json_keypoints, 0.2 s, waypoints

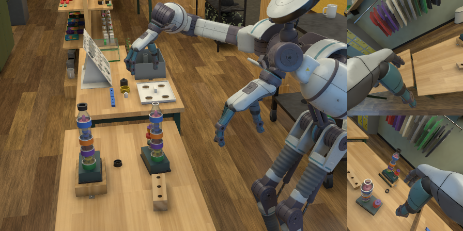R 647 -330 437, 0 2 -100, 100 5 0, 90, tips 21 1 154, 33 115 155, 9 109 154. L 662 458 503, 1 0 -100, -100 0 -1, 119, tips 22 14 152, 30 -130 154, 6 -130 154. Base. Camera 1311 1374 1123, -38 -81 -45, -90 43 -1
{"right": {"points": [646.7, -332.5, 557.4, 591.8, -332.6, 437.3, 701.9, -327.0, 437.6], "thumb": [21.1, 1.4, 153.6], "index": [32.6, 115.2, 154.9], "middle": [8.7, 109.1, 153.6]}, "left": {"points": [661.0, 457.8, 622.7, 592.6, 458.3, 502.1, 731.6, 458.1, 503.3], "thumb": [21.5, 13.6, 151.9], "index": [29.9, -129.6, 153.6], "middle": [5.8, -130.1, 154.5]}, "base": [0.0, 0.0, 0.000]}

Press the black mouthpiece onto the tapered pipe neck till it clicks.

{"right": {"points": [646.8, -332.4, 557.4, 594.5, -332.3, 437.3, 699.4, -327.0, 437.5], "thumb": [21.1, -13.8, 151.9], "index": [22.8, 129.1, 153.2], "middle": [8.2, 55.0, 99.3]}, "left": {"points": [662.3, 458.3, 622.9, 592.7, 458.3, 502.9, 731.7, 458.3, 502.8]}, "base": [0.7, 0.2, 0.000]}
